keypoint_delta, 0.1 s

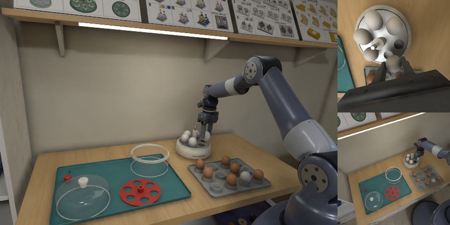R 222 420 1029, 0 100 0, 74 0 67, 41. Base. Camera 540, 2 29 96, 100 -7 0

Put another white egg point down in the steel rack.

R499508536503500505496500498 B500500500
